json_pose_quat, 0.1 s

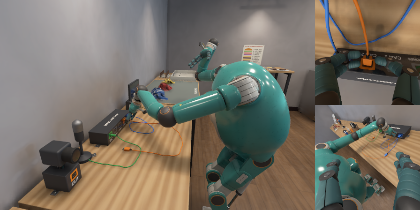R 231 -211 399, 40 77 -50, 71 -60 -37, 126, tips 0 -75 146, 12 74 147, -12 74 147. L 651 33 47, 44 -11 -89, 5 99 -10, 29, tips 0 24 130, 12 -22 130, -12 -23 130. Base. Camera 269 982 518, 19 -92 -34, -98 -20 0
{"right": {"position": [0.231, -0.211, 0.399], "rotation": [0.348, -0.818, -0.279, -0.362], "gripper": 0.126, "thumb": [0.000, -0.075, 0.146], "index": [0.012, 0.074, 0.147], "middle": [-0.012, 0.074, 0.147]}, "left": {"position": [0.651, 0.033, 0.047], "rotation": [0.225, 0.012, 0.973, -0.055], "gripper": 0.029, "thumb": [0.000, 0.024, 0.130], "index": [0.012, -0.022, 0.130], "middle": [-0.012, -0.023, 0.130]}, "base": [0.000, 0.000, 0.000]}

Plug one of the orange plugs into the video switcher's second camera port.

{"left": {"gripper": 0.035, "thumb": [0.000, 0.027, 0.129], "index": [0.012, -0.025, 0.130], "middle": [-0.012, -0.026, 0.130]}}
